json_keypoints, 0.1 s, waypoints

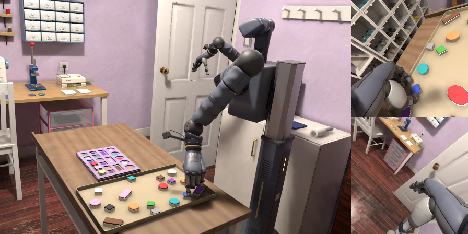R 540 -184 313, 0 0 -100, 100 0 0, 96, tips 15 -12 123, 21 106 124, 4 106 125, -13 107 122, -28 104 102. L -63 616 42, 0 0 -100, 72 -69 0, 20, tips 15 -22 124, 15 -71 126, 7 -43 74, -10 -40 66, -21 -39 60. Camera -648 1389 616, 63 -72 -30, -73 -67 8
{"right": {"points": [540.2, -184.3, 432.9, 482.2, -184.3, 312.9, 598.2, -184.3, 312.9], "thumb": [14.9, -12.0, 123.1], "index": [21.1, 105.6, 124.2], "middle": [3.9, 106.3, 125.3], "ring": [-12.6, 106.7, 121.6], "little": [-28.2, 104.3, 102.2]}, "left": {"points": [-63.5, 615.8, 162.5, -48.8, 602.4, 42.5, -77.7, 629.9, 42.5], "thumb": [14.7, -22.3, 124.2], "index": [15.5, -71.1, 125.5], "middle": [6.6, -43.4, 73.6], "ring": [-9.6, -40.2, 65.9], "little": [-20.9, -39.0, 59.8]}}

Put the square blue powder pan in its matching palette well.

{"right": {"points": [540.6, -184.0, 432.9, 482.5, -183.8, 312.9, 598.5, -184.1, 312.9]}, "left": {"points": [-62.3, 616.2, 158.4, -48.0, 602.4, 38.4, -76.2, 630.1, 38.4], "thumb": [14.9, -22.3, 124.3], "index": [15.5, -70.3, 125.5], "middle": [6.6, -43.8, 72.8], "ring": [-9.6, -40.0, 64.6], "little": [-21.1, -39.1, 59.3]}}
